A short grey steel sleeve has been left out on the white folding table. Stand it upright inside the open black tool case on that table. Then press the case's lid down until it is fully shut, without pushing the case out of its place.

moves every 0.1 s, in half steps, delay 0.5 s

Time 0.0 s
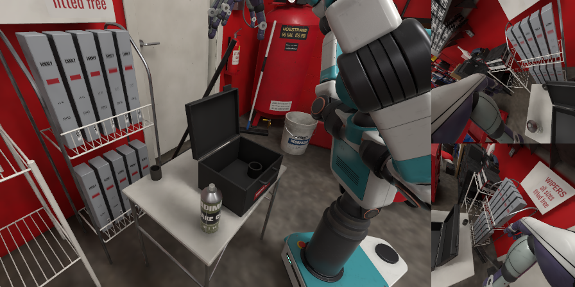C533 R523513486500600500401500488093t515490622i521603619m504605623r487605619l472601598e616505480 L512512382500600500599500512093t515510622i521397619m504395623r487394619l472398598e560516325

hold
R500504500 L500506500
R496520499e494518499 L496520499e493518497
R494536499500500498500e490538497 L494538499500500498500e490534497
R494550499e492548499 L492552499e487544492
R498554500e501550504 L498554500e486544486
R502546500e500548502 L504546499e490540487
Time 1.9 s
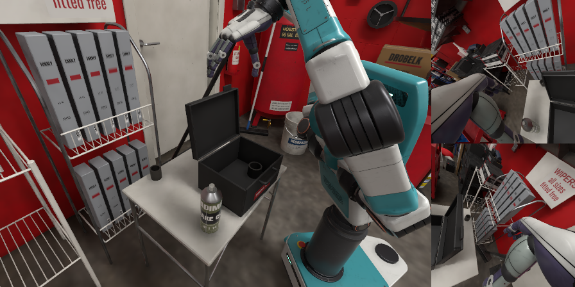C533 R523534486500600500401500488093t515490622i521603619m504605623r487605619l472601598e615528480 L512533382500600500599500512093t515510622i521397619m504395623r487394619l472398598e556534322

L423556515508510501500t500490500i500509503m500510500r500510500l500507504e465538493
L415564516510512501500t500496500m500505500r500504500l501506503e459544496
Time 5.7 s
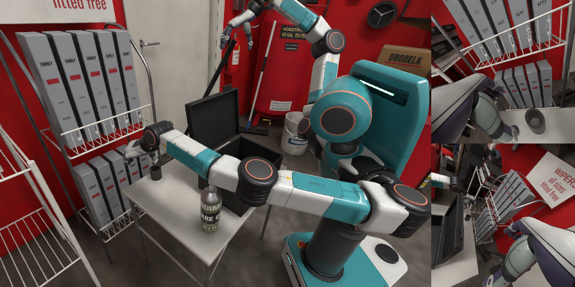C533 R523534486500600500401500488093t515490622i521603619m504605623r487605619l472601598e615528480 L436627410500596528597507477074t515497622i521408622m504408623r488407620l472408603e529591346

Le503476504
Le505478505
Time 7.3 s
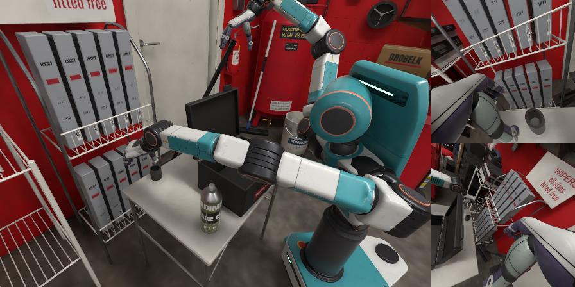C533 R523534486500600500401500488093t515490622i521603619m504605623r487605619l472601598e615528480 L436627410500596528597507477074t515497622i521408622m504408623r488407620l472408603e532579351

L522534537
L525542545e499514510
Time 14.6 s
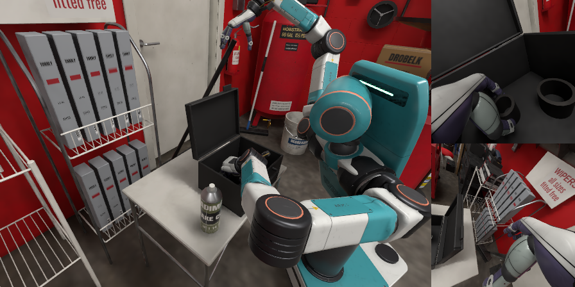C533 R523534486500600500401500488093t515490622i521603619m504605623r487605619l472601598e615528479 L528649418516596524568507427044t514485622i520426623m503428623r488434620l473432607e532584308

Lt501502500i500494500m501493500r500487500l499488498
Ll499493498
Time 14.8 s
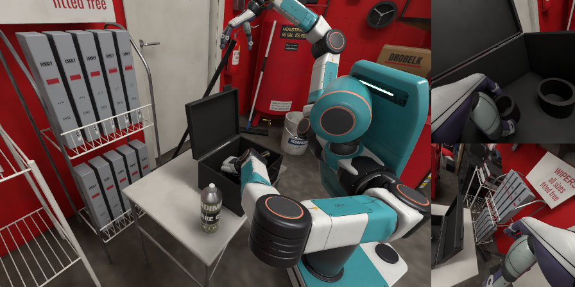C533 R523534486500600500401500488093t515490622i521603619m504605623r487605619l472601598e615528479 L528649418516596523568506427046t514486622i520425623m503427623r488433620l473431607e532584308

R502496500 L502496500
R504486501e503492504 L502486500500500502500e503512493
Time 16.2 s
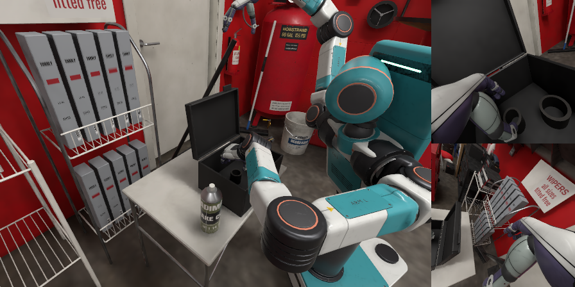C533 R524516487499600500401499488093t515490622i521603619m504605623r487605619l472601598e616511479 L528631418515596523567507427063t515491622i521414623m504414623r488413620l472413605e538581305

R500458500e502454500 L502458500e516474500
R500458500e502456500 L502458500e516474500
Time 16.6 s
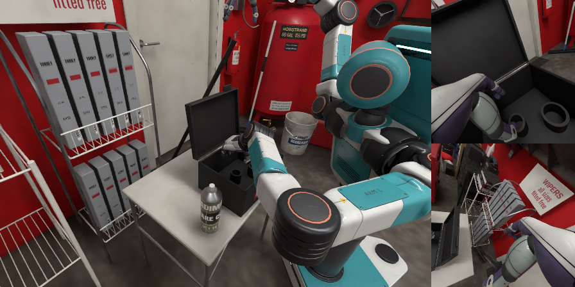C533 R524507487499600500401499488093t515490622i521603619m504605623r487605619l472601598e617501479 L528621417515596523567507427063t515491622i521414623m504414623r488413620l472413605e542576305

R500458498e500458500 L500458500e514478502
R500460500e500458500 L500460500e514480502
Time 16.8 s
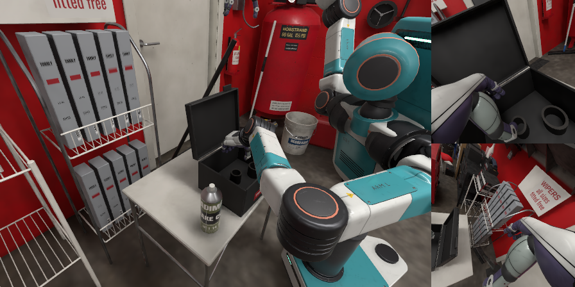C533 R524501487499600500401499488093t515490622i521603619m504605623r487605619l472601598e617496479 L528616417515596523567507427063t515491622i521414623m504414623r488413620l472413605e544573305

R498462500e500458500 L502464500e515482504
R498462500500500500500e500458500 L502462500e515484504
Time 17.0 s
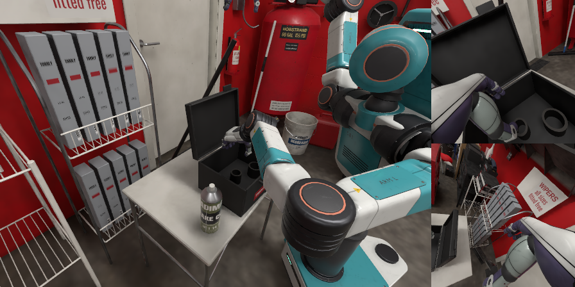C533 R524498487499600500401499488093t515490622i521603619m504605623r487605619l472601598e617491479 L528612417515596523567507427063t515491622i521414623m504414623r488413620l472413605e545570306

R498468498e500460502 L500466500e515488504
R498478498e505464505 L500476500500500498500e515494506
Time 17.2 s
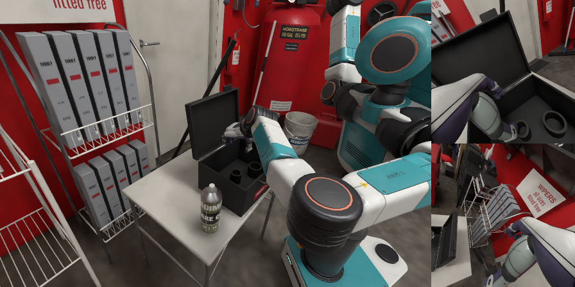C533 R524493486499600500401499488093t515490622i521603619m504605623r487605619l472601598e617486479 L528608417515596523567507427063t515491622i521414623m504414623r488413620l472413605e547567306

R498488500e503478504 L500488500e513510504
R498496500 Le507516503
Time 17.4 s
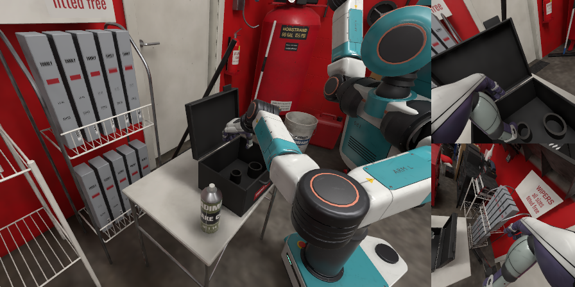C533 R524489487499600500401499488093t515490622i521603619m504605623r487605619l472601598e617481479 L528604417515596523567507427063t515491622i521414623m504414623r488413620l472413605e548565306

hold
R500498500500500500500 L500498500
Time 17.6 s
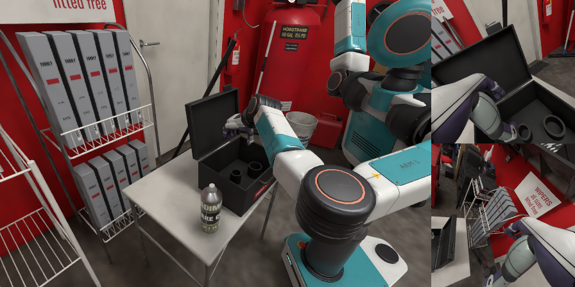C533 R523485486500600500401500488093t515490622i521603619m504605623r487605619l472601598e617477479 L528599417515596523567507426063t515491622i521414623m504414623r488413620l472413605e550564307

hold
hold
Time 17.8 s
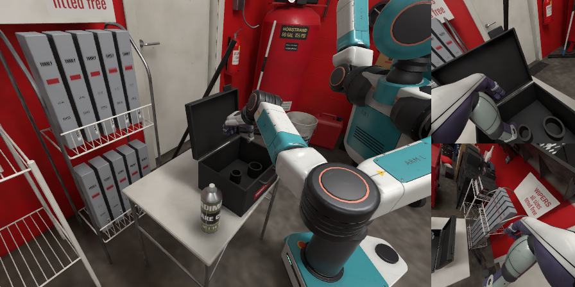C533 R523484486500600500401500488093t515490622i521603619m504605623r487605619l472601598e618474480 L528599417516596523567506426063t515491622i521414623m504414623r488413620l472413605e551564307

L490478503498498502500
L480456505495496507500
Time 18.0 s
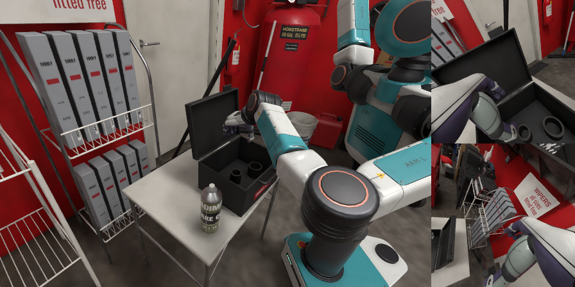C533 R523484486500600500401500488093t515490622i521603619m504605623r487605619l472601598e617474480 L528599417516596523567506426063t515491622i521414623m504414623r488413620l472413605e552566307

L469432507489494510500
L461414510486492512500
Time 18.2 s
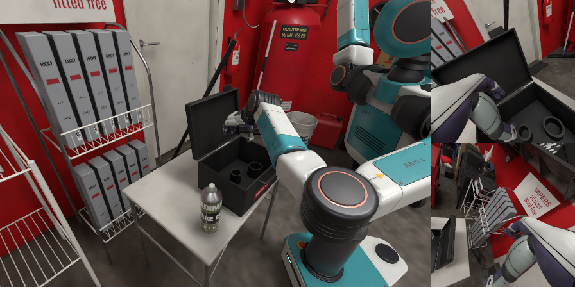C533 R523484486500600500401500488093t515490622i521603619m504605623r487605619l472601598e617474480 L528599417516596523567506426063t515491622i521414623m504414623r488413620l472413605e552566307

L457404510486490514500
L455404512484490514500e486416542
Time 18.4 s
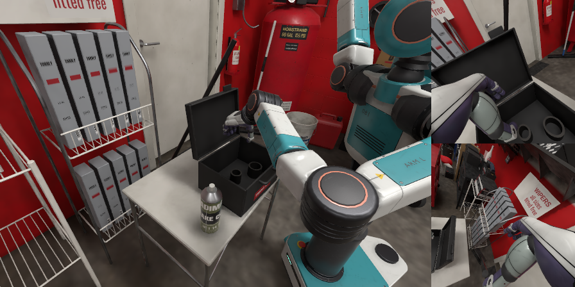C533 R523484486500600500401500488093t515490622i521603619m504605623r487605619l472601598e617474480 L527597418515596523568506427063t515491622i521414623m504414623r488413620l472413605e551565308

L450408517484490514500e489414552
L443414526486492514500
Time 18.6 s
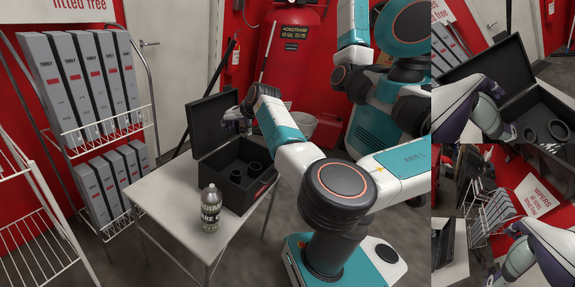C533 R523484486500600500401500488093t515490622i521603619m504605623r487605619l472601598e617474480 L524590418511597519569506428063t515491622i521414623m504414623r488413620l472413605e549559310

L435436542491496509500
L429460555e499456581
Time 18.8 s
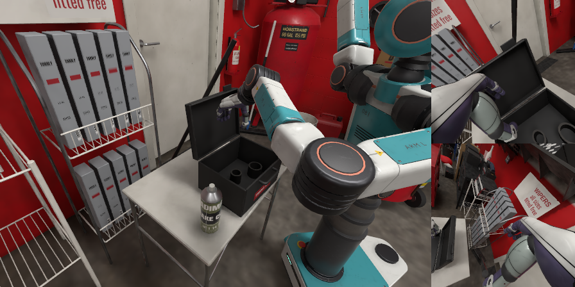C533 R523484486500600500401500488093t515490622i521603619m504605623r487605619l472601598e617474480 L517578419504599513572506431063t515491622i521414623m504414623r488413620l472413605e547551315

L431486556e505458574
L442508549e507464564
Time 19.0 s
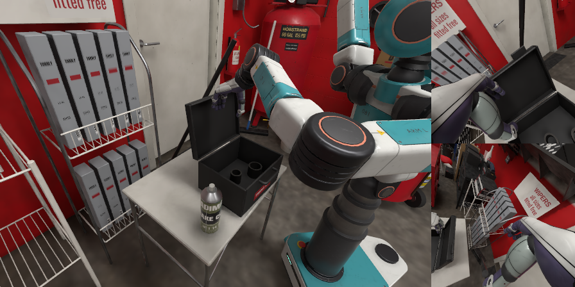C533 R523484486500600500401500488093t515490622i521603619m504605623r487605619l472601598e617474480 L513570421500600508574505433063t515491622i521414623m504414623r488413620l472413605e546542321

L466534529e505482534
L487552510e501502504
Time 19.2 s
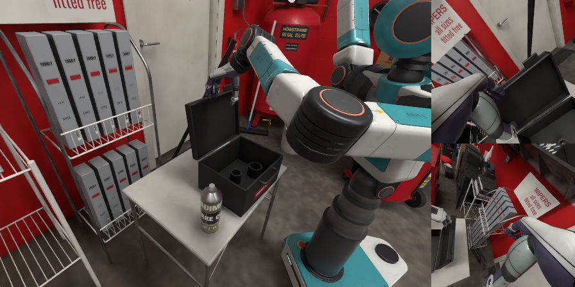C533 R523484486500600500401500488093t515490622i521603619m504605623r487605619l472601598e617474480 L506563425497600504575505434063t515491622i521414623m504414623r488413620l472413605e546536328

L498556498e497516490
L503544495
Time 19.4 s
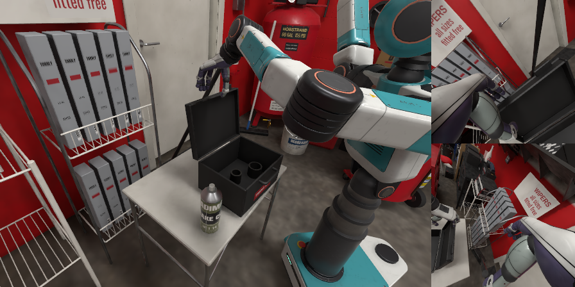C533 R523484487500600500401500488093t515490622i521603619m504605623r487605619l472601598e617474480 L498561431497600503575505434063t515491622i521414623m504414623r488413620l472413605e546531337

R500498500 L504526497500498500500
R502498500 L502508502
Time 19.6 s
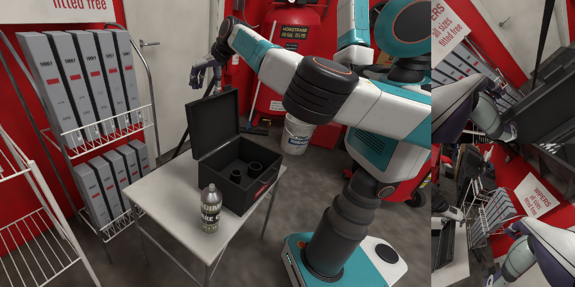C533 R523484487500600500401500488093t515490622i521603619m504605623r487605619l472601598e617474480 L494566435496600503575505434063t515491622i521414623m504414623r488413620l472413605e547529342

R504498499
hold
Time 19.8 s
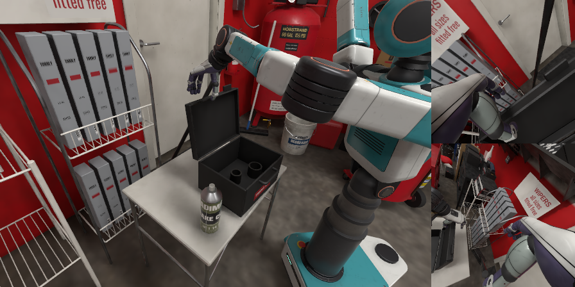C533 R523484486500600500401500488093t515490622i521603619m504605623r487605619l472601598e617474480 L494572435496600504575506434063t515491622i521414623m504414623r488413620l472413605e547530341

Lt500499500i500502500m500502500r500501500l500502500
L505498495t500498500i500501500m499500500r500503500l500503501
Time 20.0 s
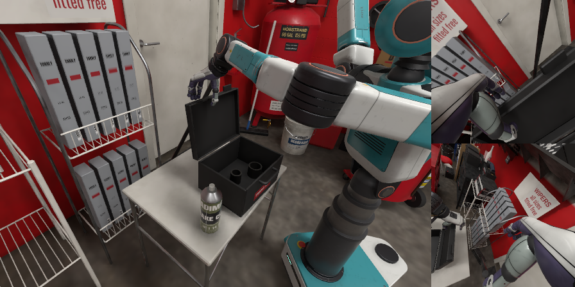C533 R522484486500600500401500488093t515490622i521603619m504605623r487605619l472601598e617474480 L494574434496600504575505434063t515491622i521414623m504414623r488413620l472413605e546532340

L511496490502500502500t500493500i500504500m500502500r500506500l500505501
L514496486503502504500t500500501i501501500r500500499l500496499
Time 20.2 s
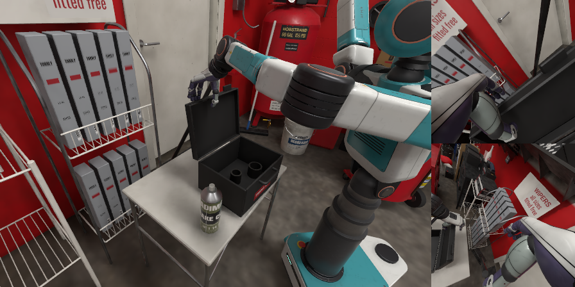C533 R523484486500600500401500488093t515490622i521603619m504605623r487605619l472601598e617474480 L494574435496600504575505434063t515491622i521414623m504414623r488413620l472413605e546532341

L516498484503502504500t500498500i501504500m500505500r500502500l500498500
L523498480505500505500t500498500i500505500m500505500r500504500l500501500
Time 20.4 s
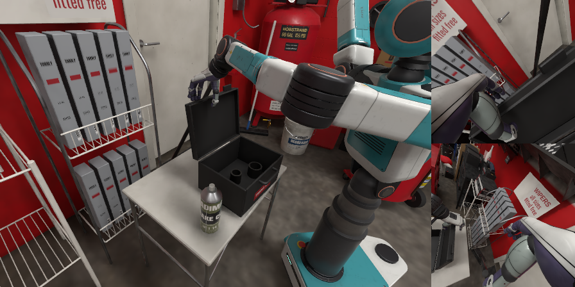C533 R523484486500600500401500488093t515490622i521603619m504605623r487605619l472601598e617474480 L494574435496600504575505434062t515491622i521415623m504414623r488413620l472413605e546532341

L529496476505500507500t500496500m500505500l500505501
L536498469507500507500t500497500i499500500m500505500r500505500l501507502
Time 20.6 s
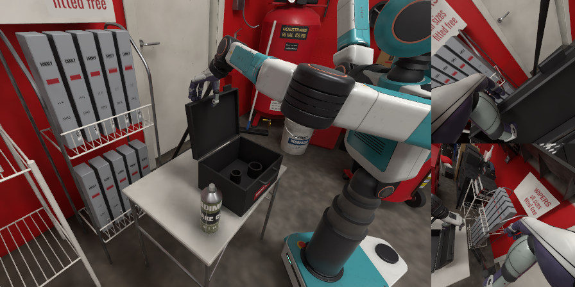C533 R523484486500600500401500488093t515490622i521603619m504605623r487605619l472601598e617474480 L495573434495600505575507434057t515488622i521417623m504415623r488417620l472416606e546532339

L541500464507500509500t500496500i500499500m500505500r500505500l501506501
L548506457510500511500t500498500m500505500r500505500l500506501
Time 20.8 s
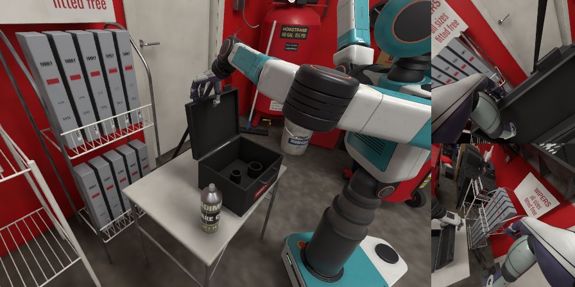C533 R523484486500600500401500488093t515490622i521603619m504605623r487605619l472601598e617474480 L497573432494600506575509434055t515488622i521418623m504418623r488417619l472413605e546532336

L556510454512500512500t500498500l500502500e513508423
L559518449512500514500t500498500l500502501
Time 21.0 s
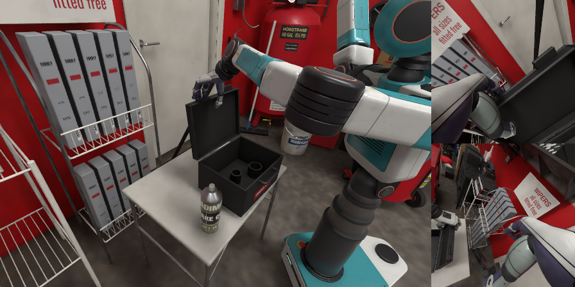C533 R523484486500600500401500488093t515490622i521603619m504605623r487605619l472601598e617474480 L499573430491599508574512434051t515486622i521420623m504420623r488420620l472416606e546531331

L561522447514500514500t500498499i500502500m500500499r500499500l500499500
L563532446514500516500t501488498i500508500m500502500
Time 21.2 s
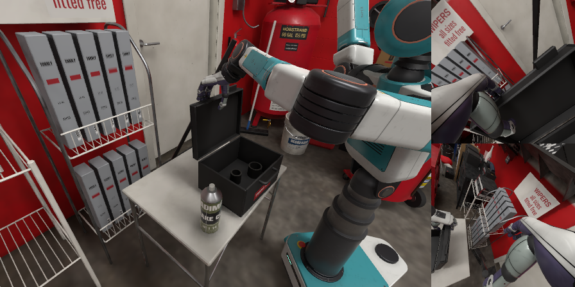C533 R523484486500600500401500488093t515490622i521603619m504605623r487605619l472601598e617474480 L504573426488599511574516435048t515484622i521420623m504423623r488423620l473420607e547531324

L561540447514500516500t501484496i500510499m500503499
L558548451514500516500t500490498i500506500m500501500r500499500
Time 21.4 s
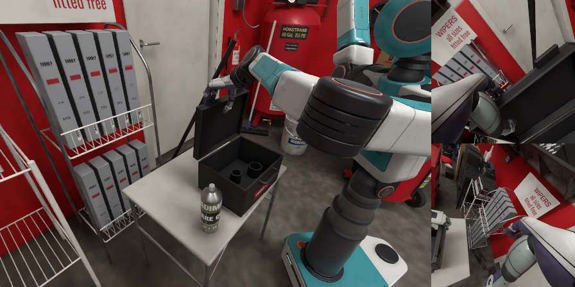C533 R523484486500600500401500488093t515490622i521603619m504605623r487605619l472601598e617474480 L509574421483597515573523436045t515483622i521419623m504426623r488426620l472423607e548533315

L554556456512502514500t499503501i500499500m500498500r500499500
L551562460512502514500t499514503i500493501m500492501r500495500l500497499e537578450
